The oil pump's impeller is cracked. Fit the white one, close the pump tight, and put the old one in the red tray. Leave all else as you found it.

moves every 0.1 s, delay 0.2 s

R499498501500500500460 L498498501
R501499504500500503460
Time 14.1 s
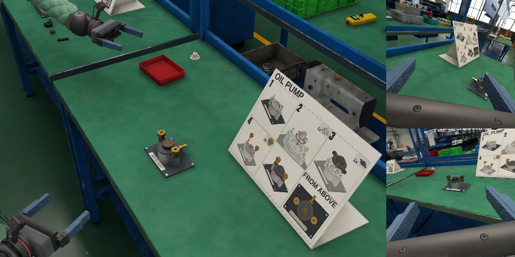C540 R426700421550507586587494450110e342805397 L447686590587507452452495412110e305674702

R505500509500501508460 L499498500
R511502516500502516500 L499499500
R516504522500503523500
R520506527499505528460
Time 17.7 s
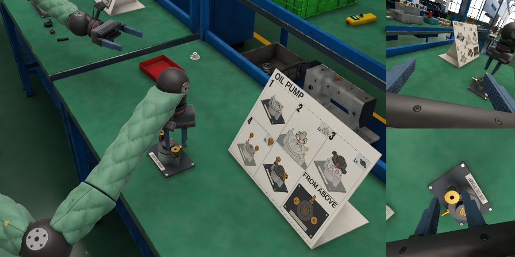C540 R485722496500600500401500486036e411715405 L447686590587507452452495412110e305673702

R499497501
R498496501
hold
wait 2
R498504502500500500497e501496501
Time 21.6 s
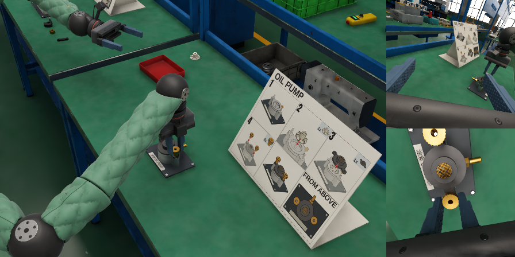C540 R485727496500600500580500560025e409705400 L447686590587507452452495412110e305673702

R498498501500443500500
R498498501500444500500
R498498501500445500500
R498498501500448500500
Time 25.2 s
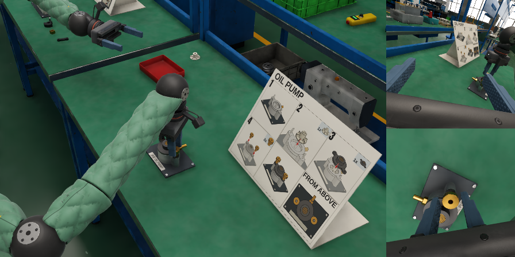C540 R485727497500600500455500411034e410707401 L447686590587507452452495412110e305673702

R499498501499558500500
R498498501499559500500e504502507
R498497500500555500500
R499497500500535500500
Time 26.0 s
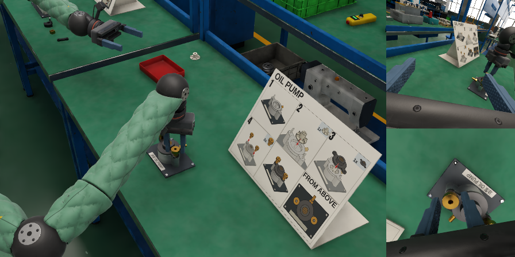C540 R485727497500600500401500516034e410708401 L447686590587507452452495412110e305673702

hold
hold
R499498500500496499500e502496503
R499498501500477500500e501479500
R499498500500455500500e500475498
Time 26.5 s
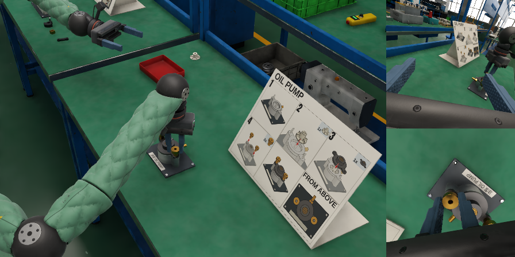C540 R485727497500600500401500516025e410708401 L447686590587507452452495412110e305673702

R499498500500443500500
R499498500500440500500
R499498500500440500500
R499498500500440500500e504500505
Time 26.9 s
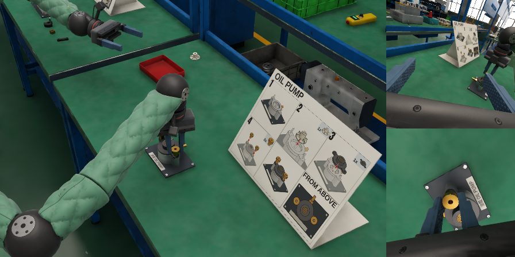C540 R485727497500600500406500465025e409701399 L447686590587507452452495412110e305673702

R499498500500440500500
R499498500500440500500
R499498501500440500500
R499498501500440500500e504501505
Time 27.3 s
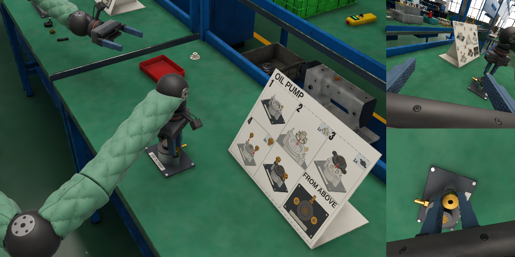C540 R485727497500600500463500407025e409701399 L447686590587507452452495412110e305673702

R499498501500441500500
R499498501500441500500
R499498501500441500500
R499498501500441500500e504501505
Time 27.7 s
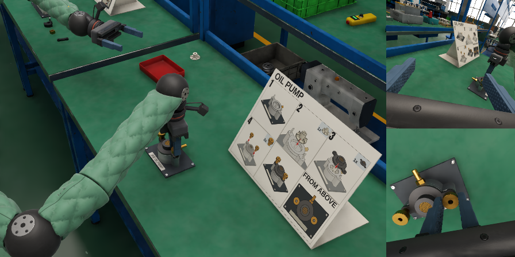C540 R485727497500600500545500411025e409700399 L447686590587507452452495412110e305673702

R499498501500442500500
R499498501500441500500
R499498501500440500500
R499498501500440500500e503500505 Le505504498
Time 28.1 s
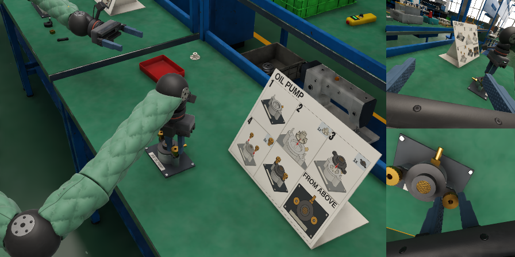C540 R485727496500600500596500473025e409700399 L447686590587507452452495412110e305673702

R499498501500441500500
R499498501500441500500
R499498501500441500500
R498498501500442500500
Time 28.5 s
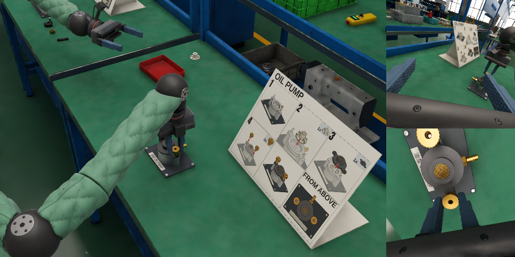C540 R485727497500600500584500554025e409700399 L447686590587507452452495412110e305673702

R498497501500442500500
R498497501500441500500e503499506
R498497501499441500500
R498497501499446500500
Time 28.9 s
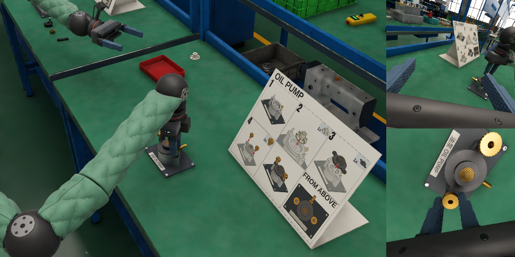C540 R485727497500600500516500599025e409701399 L447687590587507452452495412110e305673702

R498497501499464500500
hold
hold
R498498500500500500500
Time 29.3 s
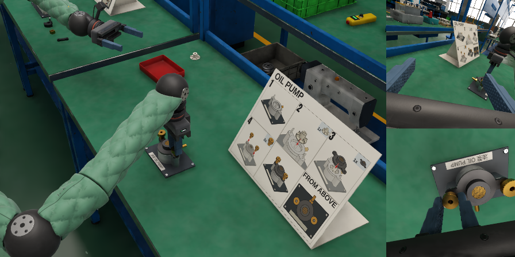C540 R485727497500600500447500585025e409700399 L447686590587507452452495412110e305673702

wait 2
R498498501499501500510
R498498501499501500509
hold
R499497500500500500500
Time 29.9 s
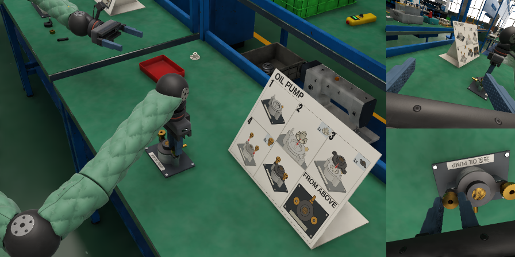C540 R485727497500600500445500584025e409700399 L447686590587507452452495412110e305673702

R499498500500504500500
R499498500500522500500
R499498500500541500500
R499498501500552500500e503501507
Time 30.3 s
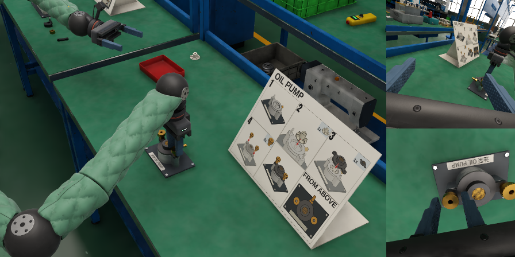C540 R485727497500600500447500585035e409700399 L447686590587507452452495412110e305673702

R499498501500555500500
R499498501500555500500
R499498500500555500500
R498498500500554499500
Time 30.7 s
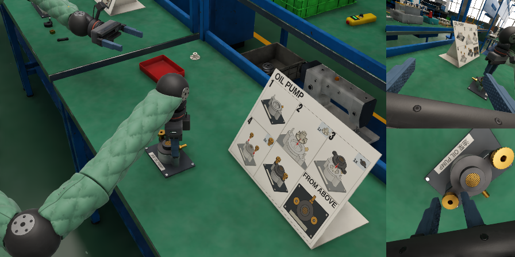C540 R485727497500600500510500600034e409700399 L447687590587507452452495412110e305673702

R498498500500554499500e502500504
R498498501500555500500
R499498501500555500500
R499498501500554500500
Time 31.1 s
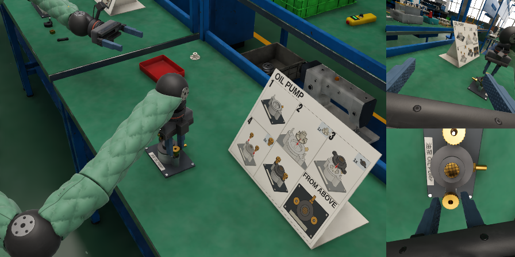C540 R485727497500600500577500564034e409700399 L447686590587507452452495412110e305673702

R499498500500554500500
R499498500500555500500
R499498500500555499500e503501505
R498498501500554499500
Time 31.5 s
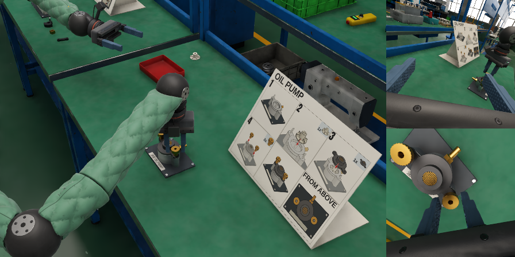C540 R485727497500600500600500492034e409700399 L447686590587507452452495412110e305673702

R498498501500555500500
R498499501500555500500
R499498500500555500500e504500506
R499498500500555500500
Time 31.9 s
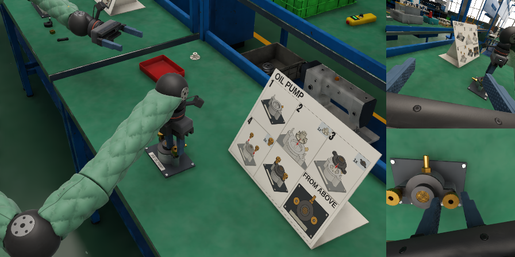C540 R485727497500600500565500424034e409701399 L447686590587507452452495412110e305673702

R499498500500555500500
R498499501500555500500
R499498501500555500500
R499498501500555500500e504500506
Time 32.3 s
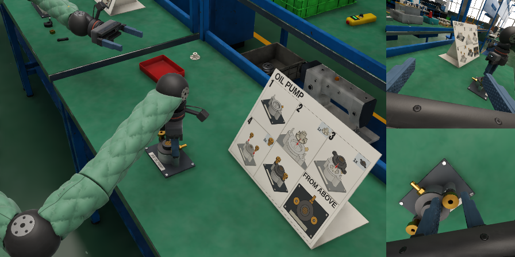C540 R485727497500600500493500400034e409700399 L447686590587507452452495412110e305673702

R499498500499555500500
R498497500499556500500
R498498501500555500500
R499498501500555500500
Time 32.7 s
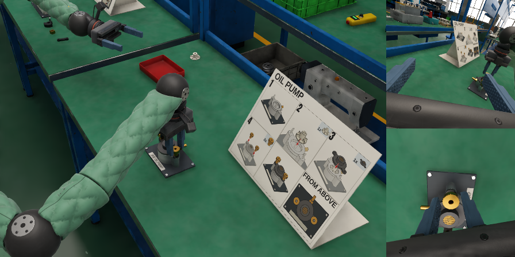C540 R485727497500600500425500434034e409700399 L447686590587507452452495412110e305673702

R499499500500551500500
R499498500500534500500e504500505
hold
hold
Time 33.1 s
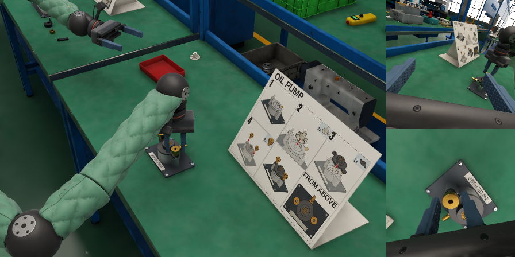C540 R485727497500600500400500504034e409701399 L447686590587507452452495412110e305673702

R498498501500500500466
hold
hold
hold
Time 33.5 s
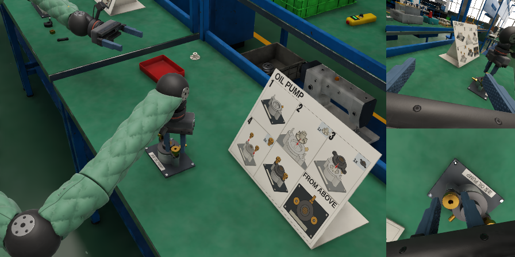C540 R485727497500600500401500516034e409700399 L447686590587507452452495412110e305673702

R499498501500496500500
R499498500500477500500
R499498500500456500500
R499498500500443500500
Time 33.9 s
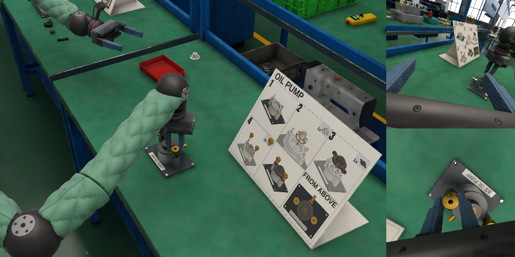C540 R485727497500600500401500514024e409700399 L447686590587507452452495412110e305673702

R499498501500442500500
R499498501500442500500e504500505
R499498501500441500500
R499498500500440500500
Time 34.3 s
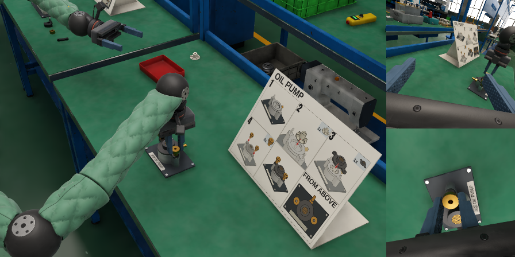C540 R485727497500600500416500446024e409701399 L447686590587507452452495412110e305673702

R499498500500440500500
R499498500500441500500
R499498501500440500500e504500505
R499498501500441500500
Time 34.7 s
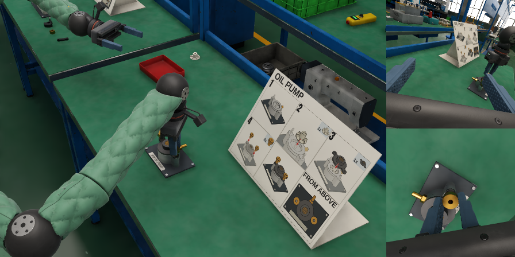C540 R485727497500600500483500401024e409701399 L447686590587507452452495412110e305673702

R499498501500440500500
R499498501500441500500
R499498501500440500500
R499498501500441500500
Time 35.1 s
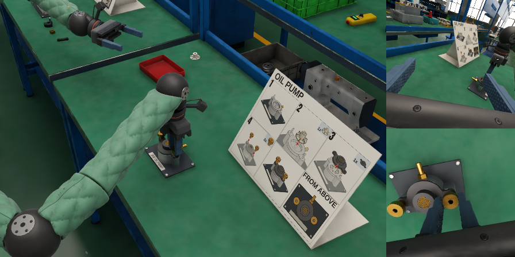C540 R485727497500600500562500421024e409700399 L447686590587507452452495412110e305673702

R499498501500441500500e503499505 Le505504498
R499498501500442500500
R499498501500441500500
R499498501500441500500
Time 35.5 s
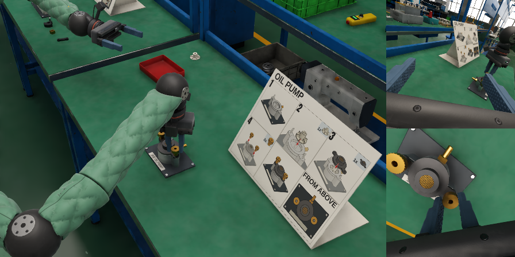C540 R485727497500600500600500494024e409700399 L447686590587507452452495412110e305673702

R499498501500440500500
R499498501500442500500
R499498501500441500500e503500506 Le505504498
R499498501500441500500
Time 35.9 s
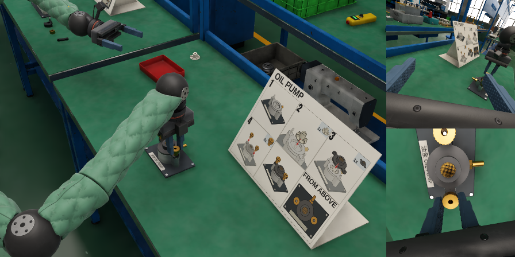C540 R485727497500600500571500570024e409700399 L447686590587507452452495412110e305673702

R499498501500441500500
R499498501500440500500
R499498501500445500500
R499498501500465500500
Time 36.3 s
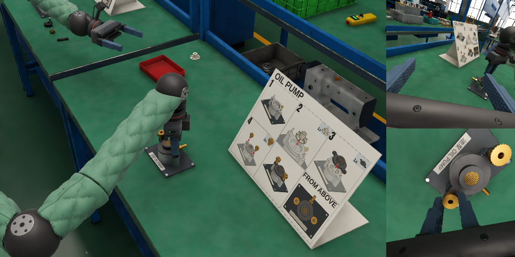C540 R485727497500600500495500600024e409700399 L447686590587507452452495412110e305673702

R499498501500486500500
hold
hold
R499498501500500500510
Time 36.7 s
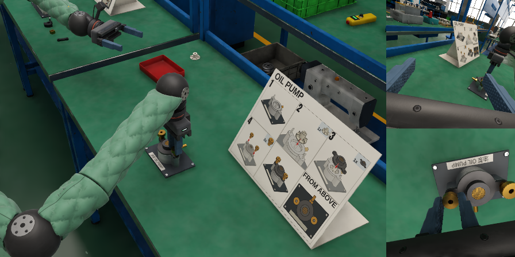C540 R485727497500600500446500584024e409700399 L447686590587507452452495412110e305673702

hold
hold
hold
R498498500500504500500
R498497500500524500500e502499504
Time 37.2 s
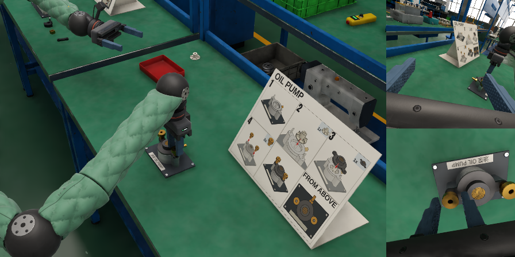C540 R485727497500600500445500584034e409700399 L447686590587507452452495412110e305673702

R498498500500545500500
R499498500499557500500
R499499501499559500500
R499498501500559499500
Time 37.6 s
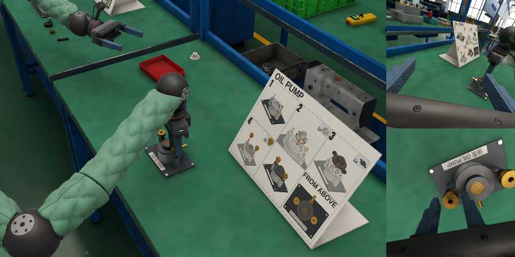C540 R485727497500600500474500596034e409700399 L447686590587507452452495412110e305673702

R498498500500559499500e502500505
R498498500500559500500
R499498501500559500500
R499498501500559500500
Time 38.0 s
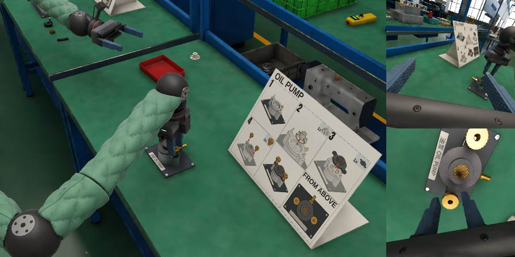C540 R485727497500600500554500584034e409700399 L447687590587507452452495412110e305673702

R499498500500559499500
R499498500500560499500e503501505 Le505505498
R498499500500559500500
R498498501500560500500
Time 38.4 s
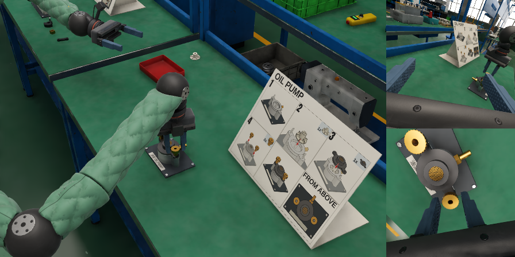C540 R485727497500600500599500517034e409700399 L447686590587507452452495412110e305673702

R499498501500559500500
R499498501500558499500
R499498500500558500500e504501505
R498498500500559500500
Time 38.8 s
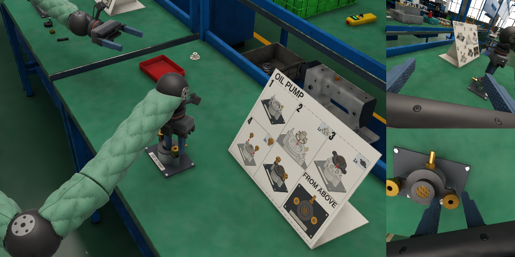C540 R485727497500600500578500437034e409700399 L447686590587507452452495412110e305674702

R499498500500559500500
R499499501500558500500
R499499501500560500500e504501506
R498499501499560500500
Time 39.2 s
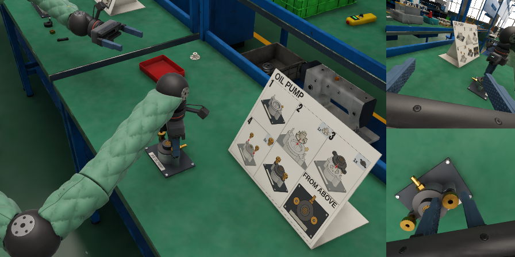C540 R485727496500600500506500400034e409701399 L447686590587507452452495412110e305674702

R498497500499559500500
R499498501500558500500
R499498500500559499500
R499499500500559500500e504501505
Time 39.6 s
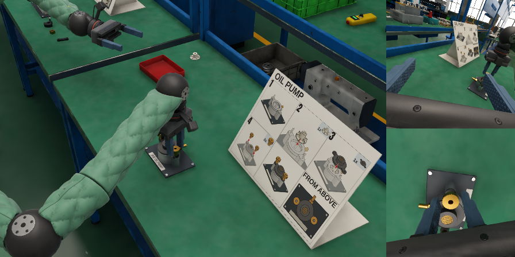C540 R485727497500600500430500429034e409700399 L447686590587507452452495412110e305674702

R498498500500556500500
R499497501500537500500
hold
hold
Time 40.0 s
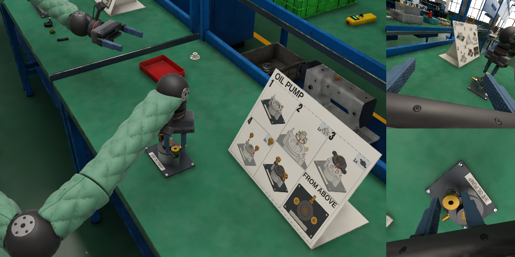C540 R485727496500600500400500503034e409701399 L447687590587507452452495412110e305674702

R498499500500500500465
hold
hold
hold
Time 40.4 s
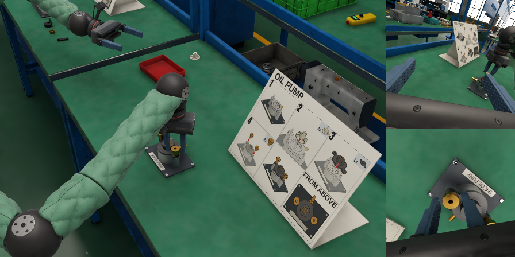C540 R485727497500600500401500515034e409701399 L447686590587507452452495412110e305674702

R499498501500496500500
R499498501500477500500
R499498501500455500500
R499498501500444500500
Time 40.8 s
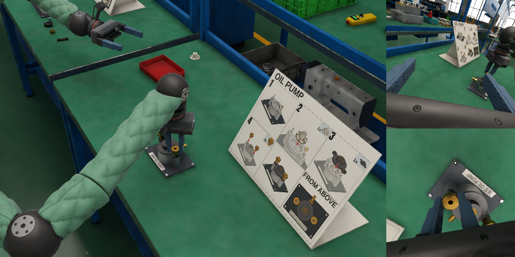C540 R485727497500600500401500514024e409701399 L447686590587507452452495412110e305674702

R499498501500441500500e504500505
R499498501500441500500
R499498501500440500500
R499498501500441500500
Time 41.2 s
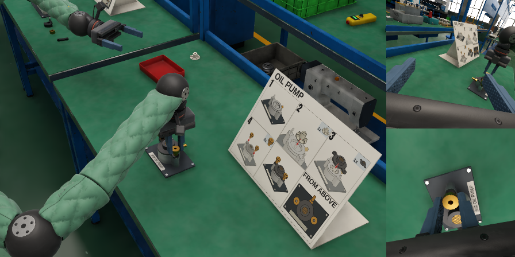C540 R485727497500600500416500446024e409701399 L447686590587507452452495412110e305674702

R499498501500441500500
R499498501500441500500e503500504
R499498501500441500500
R499498501500442500500
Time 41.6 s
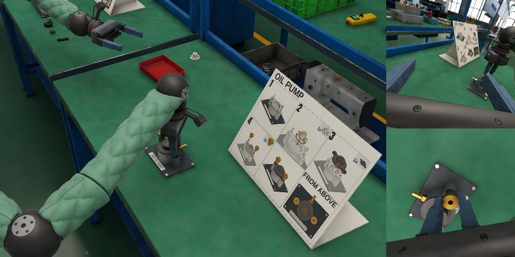C540 R485727497500600500484500401024e409701399 L447686590587507452452495412110e305674702

R499498501500440500500
R499498501500441500500
R499497501500442500500
R499497500500440500500e503499505 Le504503498
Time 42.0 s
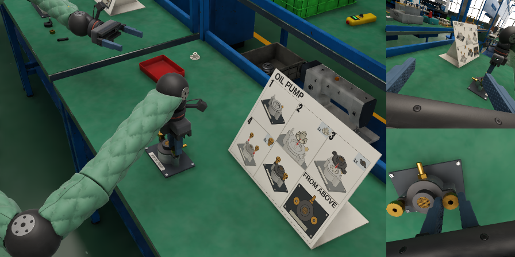C540 R485727497500600500563500423024e409700399 L447686590587507452452495412110e305674702

R499497500500440500500
R499497500500442500500
R499497501500442500500
R499497501500440500500
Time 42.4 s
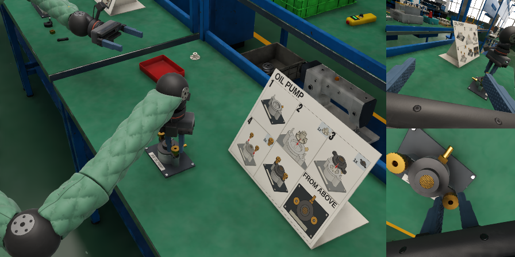C540 R485727497500600500600500495024e409700399 L447687590587507452452495412110e305674702

R499497501500441500500e503501505
R499497501500440500500
R499497500500442500500
R499497500500441500500
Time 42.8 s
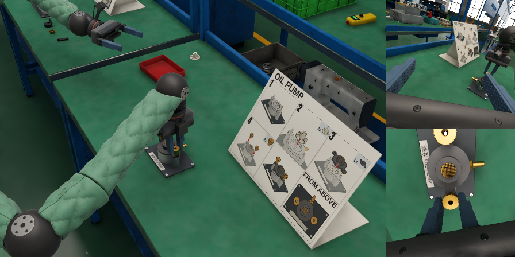C540 R485727497500600500571500571024e409700399 L447686590587507452452495412110e305673702

R499497500500441500500e503499507
R499497501500441500500
R499497501500445500500
R499497501499464500500
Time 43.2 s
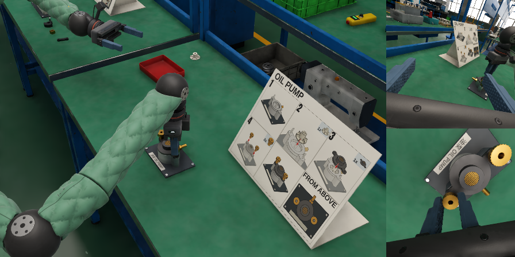C540 R485727497500600500495500600024e409700399 L447686590587507452452495412110e305673702

hold
R499497501500497500500
hold
hold
